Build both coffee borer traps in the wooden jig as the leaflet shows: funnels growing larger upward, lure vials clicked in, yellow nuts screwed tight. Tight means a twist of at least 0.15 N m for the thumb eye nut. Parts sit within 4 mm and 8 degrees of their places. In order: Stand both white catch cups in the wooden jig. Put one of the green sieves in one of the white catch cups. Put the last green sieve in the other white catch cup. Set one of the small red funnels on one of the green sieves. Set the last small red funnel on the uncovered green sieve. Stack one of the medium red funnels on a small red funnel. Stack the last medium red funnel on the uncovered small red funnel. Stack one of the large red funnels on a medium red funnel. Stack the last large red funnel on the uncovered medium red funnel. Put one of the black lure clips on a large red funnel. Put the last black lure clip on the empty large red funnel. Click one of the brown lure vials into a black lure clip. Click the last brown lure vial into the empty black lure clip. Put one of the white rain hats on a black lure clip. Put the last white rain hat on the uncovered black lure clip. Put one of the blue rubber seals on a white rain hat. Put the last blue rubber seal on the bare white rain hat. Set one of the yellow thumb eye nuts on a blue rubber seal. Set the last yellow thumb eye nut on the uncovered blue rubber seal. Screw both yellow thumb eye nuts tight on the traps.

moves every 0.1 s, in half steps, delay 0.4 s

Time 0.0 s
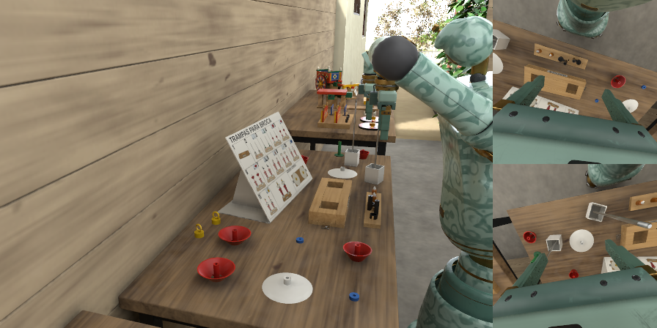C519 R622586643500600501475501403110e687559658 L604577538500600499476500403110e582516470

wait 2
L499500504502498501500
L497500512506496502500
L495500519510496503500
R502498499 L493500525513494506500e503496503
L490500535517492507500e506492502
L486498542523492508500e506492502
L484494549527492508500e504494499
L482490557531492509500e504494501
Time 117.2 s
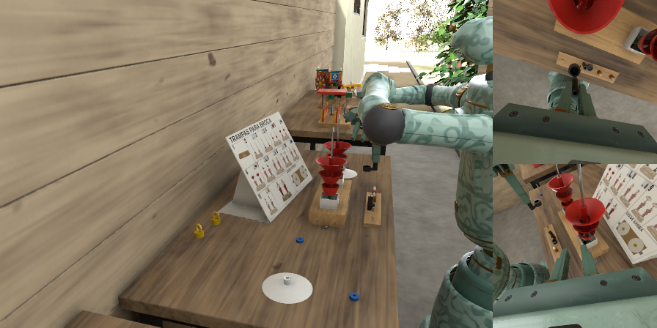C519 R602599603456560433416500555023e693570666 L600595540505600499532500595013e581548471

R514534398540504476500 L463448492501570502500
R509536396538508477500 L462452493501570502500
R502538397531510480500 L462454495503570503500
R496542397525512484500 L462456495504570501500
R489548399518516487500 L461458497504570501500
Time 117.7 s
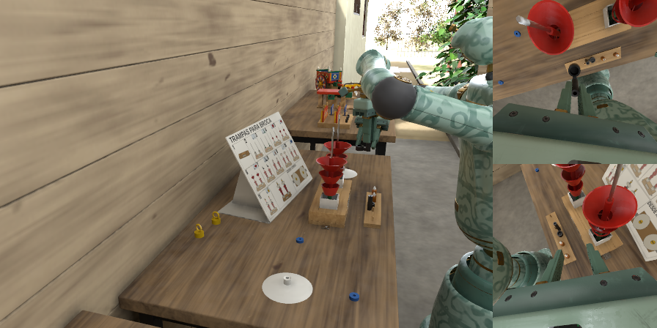C519 R607604586468580449415500553044e671570662 L593579539502600497582500557013e585534469

R483548406513516491500 L461460499502570501500
R481542426505514495500 L464460502501570502500
R483532449500512500500 L468460503499568502500
R491516474 L476468506499556502500
L482476505500542500500
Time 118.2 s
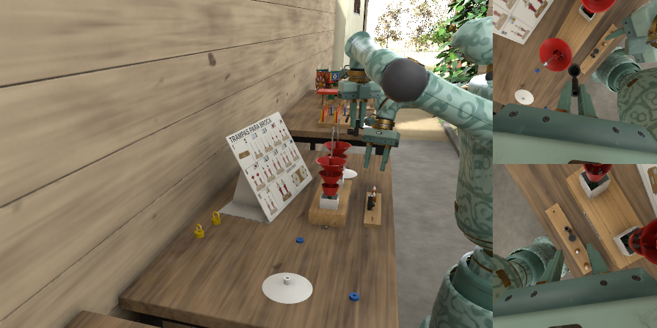C519 R605616559478594472422500563044e637571640 L582568538500600500600500498013e589525468

L491488502500522500500
hold
L500498500
hold
hold
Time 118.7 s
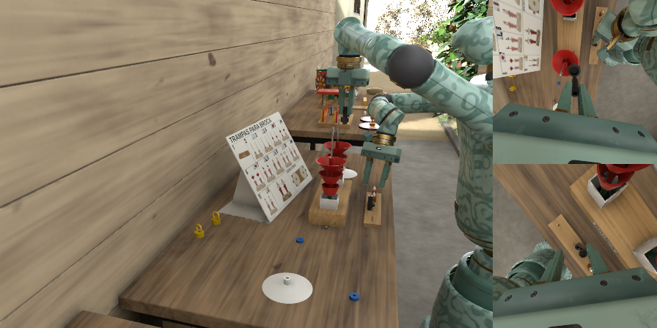C519 R602621550477594475427500568044e632573633 L575560539501600500587499450013e591520470

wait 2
R498522499500498500486 L482506512500502500500
R496542501 L465512521
R494552500500498500500 L467514522500502500500
R494550498 L482512512
R497540495 L495510503
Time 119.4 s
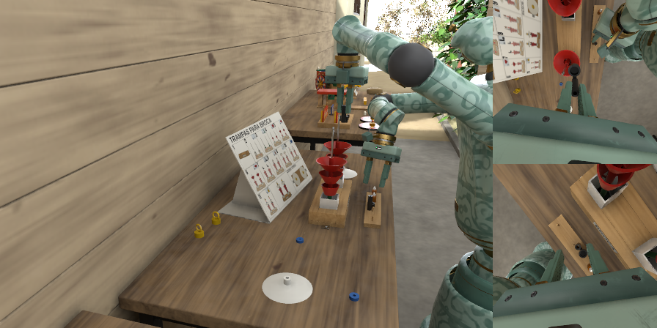C519 R602621550477594475426500568044e632574633 L575560539500600500586500450013e591520472

R499530496 L500512500
R499516498 L500514500
L502514501
R502498499500498500500
R502498501
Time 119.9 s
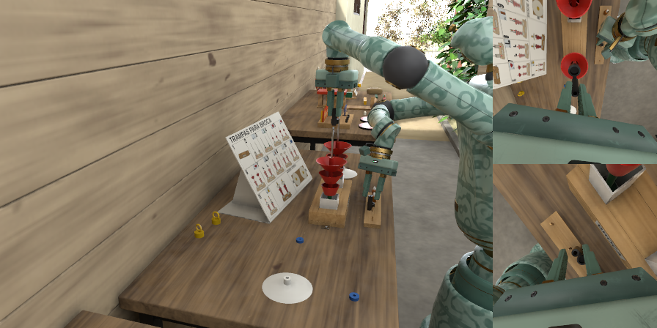C519 R601634549477594475425500567030e633581632 L569563543500600500586500449013e590522475

L500498500
R500500500500500500480
hold
hold
hold
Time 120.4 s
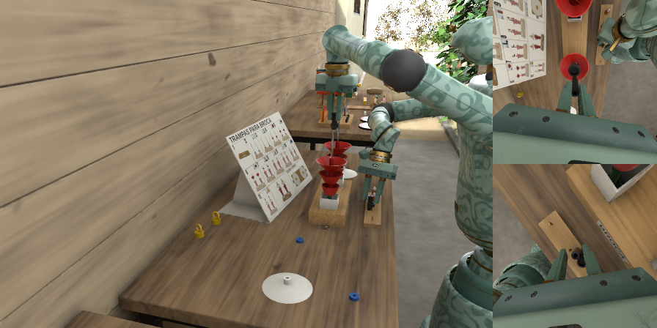C519 R600635549478594474425500566030e634582632 L569566543500600500586500449013e589523475

hold
hold
hold
hold
hold
hold
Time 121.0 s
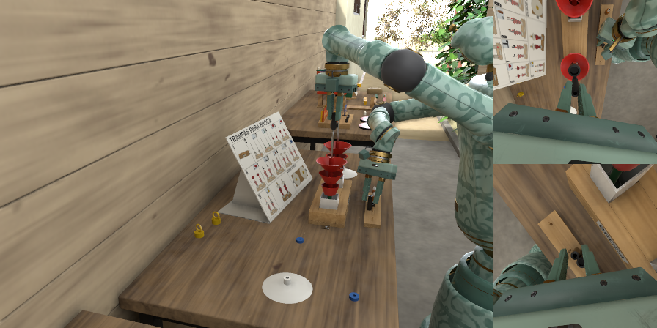C519 R600635549478594474425500566013e634582632 L569566543500600500586500449013e589523475

L502524499
L502552499
L500576500e477550487
L500582500
L502570501
L502550499
R502498501 L502532499
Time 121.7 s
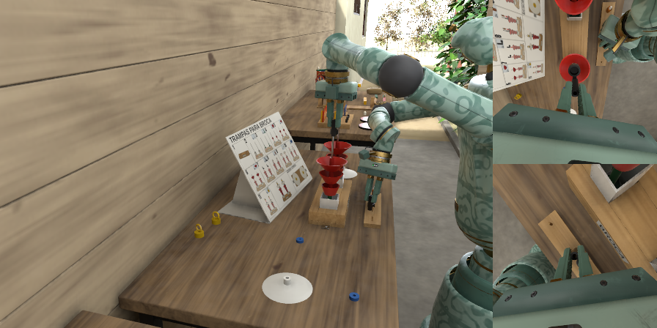C519 R600635549478594474425500566013e634581632 L569575543500600500586500449013e586529473

L502522499500500500513
L500510500
hold
hold
hold
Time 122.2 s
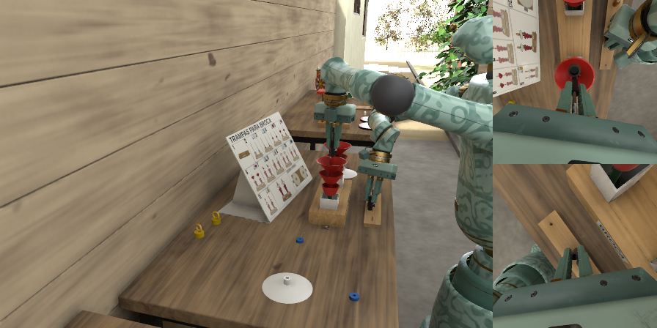C519 R601635549478594474425500566013e634581632 L569588543500600500586500449026e584537472

hold
R500484500 L502474501
R500468500 L502450501
R502454501 L502432499
R502448501 L502430499
R496438507502500501500 L501426498
R491430516502500499500 L502430499
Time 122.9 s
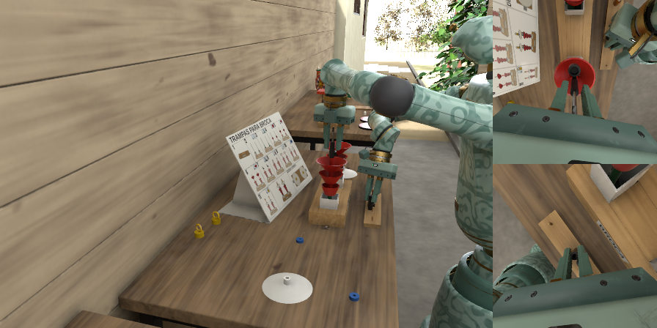C519 R600633550478594474425500566013e633579632 L568585543500600500586500449026e584534473

R488424526503498497500 L513448491505498497500
R489422530503498497500 L526472482514494494518
R486420534503496497500 L551504469525488486500
R488420534503496497500 L575532461532482482500
R490422537502494499500 L592558470532478484500
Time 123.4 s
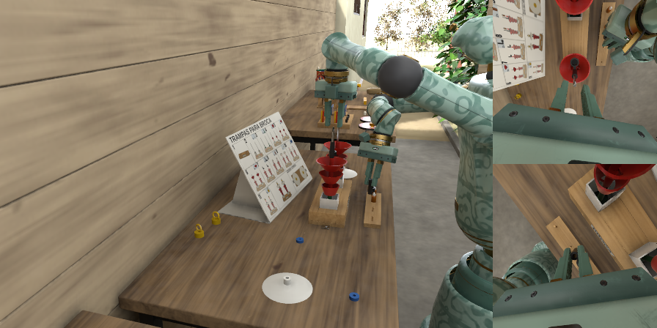C519 R599618552478594475425500566013e633569634 L569567543500600500586500449026e588525473

R491422539502494499500 L595576488527476487500
R490422541502494501500 L588588511519476491500
R491422539500492500500 L579596529512474495500
R491422539500492500500 L568600544507472496500
R489422538498492499500 L559602556505470497500
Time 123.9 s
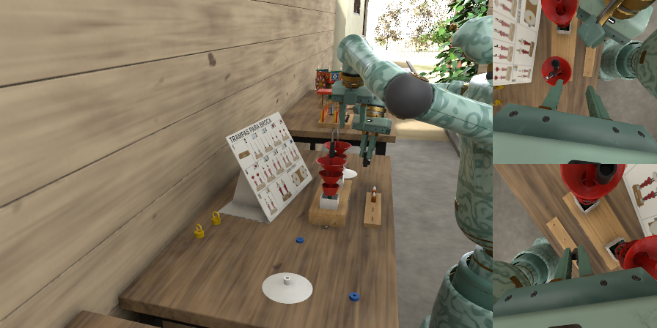C519 R596597561481595476422500563013e636555639 L586574535509597524592501461044e586541451

R487422538498492501500 L550602564502468499500
R487424538497490503500 L543602568502464499500
R485430537497490503500 L536602571504462499500
R482438532498492501500 L531598567506464502500
R483454524498494501500 L523580557506470502500
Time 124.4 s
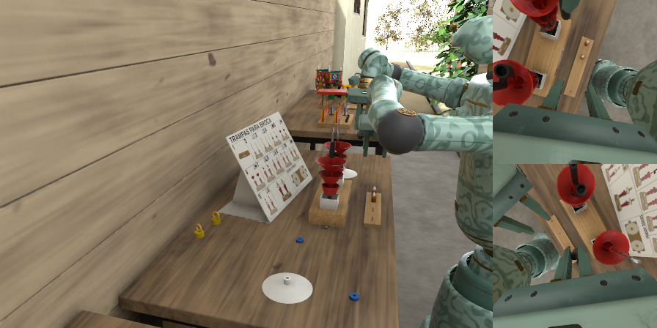C519 R594577571483595474418500557013e642544643 L603600545504594533599500486044e581556460

R485468517 L517556542506476502500
R491484508 L510530524504486501500
hold
hold
hold
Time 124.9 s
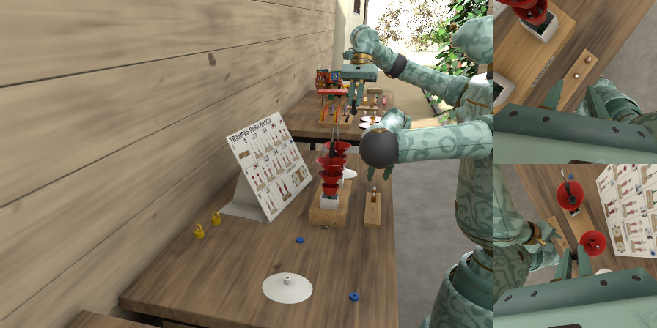C519 R589561580483594470414500551013e645537643 L611623561494593536599500516044e581571479

hold
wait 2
R482502512 L498524501500500500486
R464504525500504500500 L496548505
R459506528 L496558507
R467506522499504502500 L498554506499500502500
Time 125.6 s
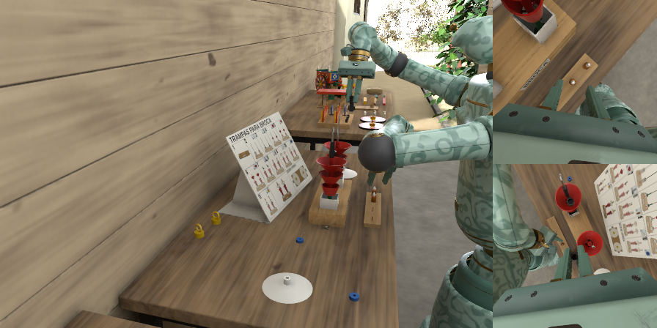C519 R589560580483594471414500551013e645537643 L611625563492593537598500520044e581572480

R482508513 L501544504
R494508507 L501532504
R499510502 L499518502
R500512500
R500512500
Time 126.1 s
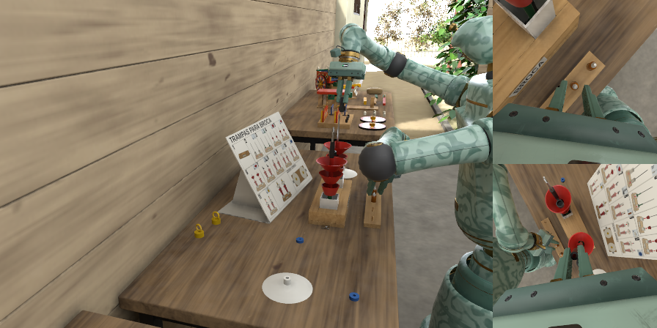C519 R580562586482594471415500553013e643537642 L610637565492593536598500520030e583580481

R500510500
R502506499
R502502499
hold
L502500501500500500480
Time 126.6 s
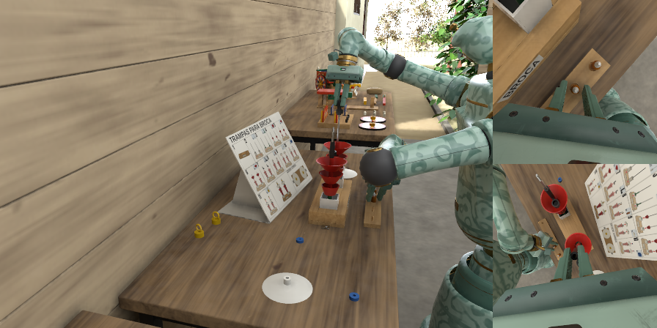C519 R580565586481594471415500553013e643539643 L610641565492593537598501520030e583581481

hold
hold
hold
hold
hold
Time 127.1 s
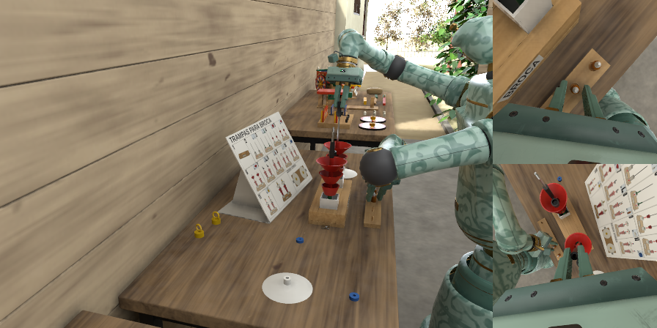C519 R580566586481594471415500553013e643539643 L610641565492593537598501520015e583581481

R501524498
R501550498
R502574501
R502582501
R502570501
R502550501
R502532501
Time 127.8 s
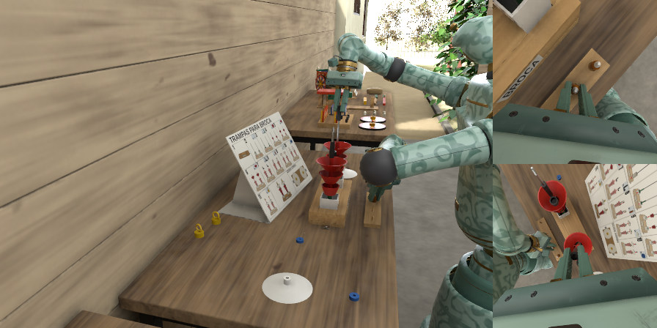C519 R580572586481594471415500553013e643545645 L610641565492593537598501520014e583581481

R502522501500500500513
R501510498
hold
hold
hold
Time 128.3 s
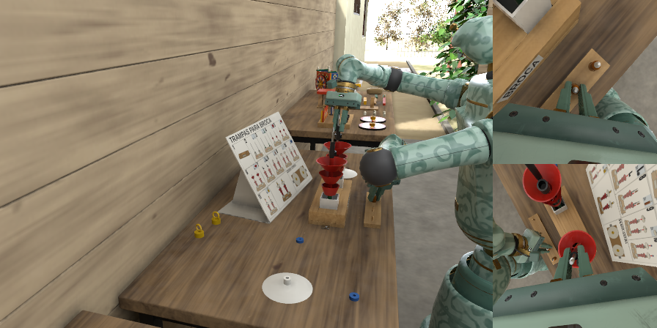C519 R580587586481594471415500553014e644552647 L610641565492593537598501520014e583581481

hold
R500476500 L501474498
R500452500 L498448499500498500500
R502436501 L488438499498486499500
R502434501 L476442497497470497500
R500434500 L462442495495450496500
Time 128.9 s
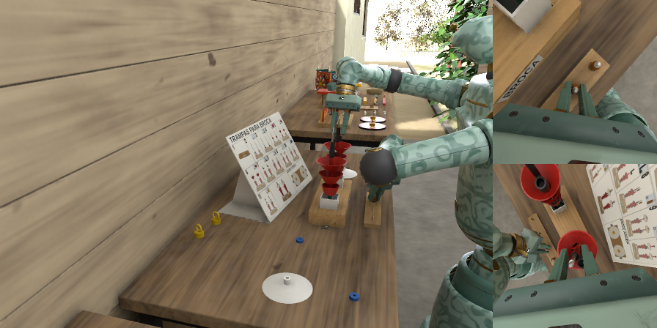C519 R580588586481594471415500553026e644552647 L610641565492593536598500520014e583580481

R502436499 L452438495493436496500
R508444502 L452436495493430496500
R514460510498500501518 L455434496493428496500
R531490521495498503500 L460432495493426496500
R549520533492498506500 L462432493495428496500
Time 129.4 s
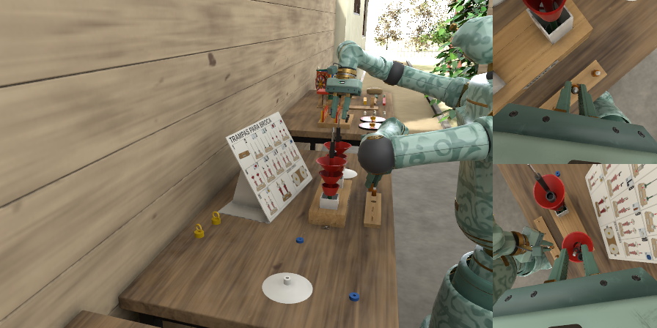C519 R580572586481594471415500553026e644542644 L604625565485594531589500545014e581570483

R567552536490496506500 L464432494499428498500
R575574530488496505500 L467434493499428498500
R574588517491494504500 L470436489498428499500
R570596503493492502500 L472440490499428502500
R562602488496490501500 L470446487501428504500
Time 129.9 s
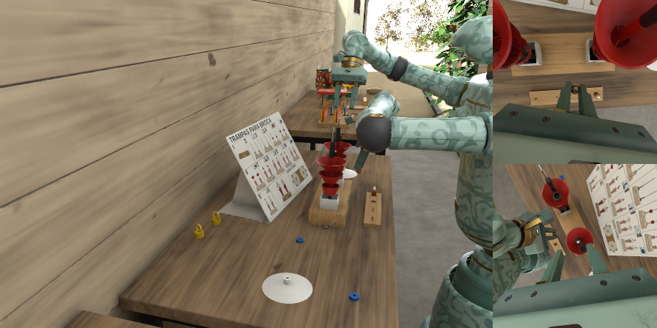C519 R587568591479592467415499553044e653546653 L593608563474596512543500590014e581558489

R552604477498490499500 L471452485499428504500e512450516
R544606469502488499500 L469458483496430505500e515448515
R538606463505486497500 L468464482496430507500e518448518
R532602455507484496500 L468468482496430507500
R526600453507484496500 L466474480496432507500
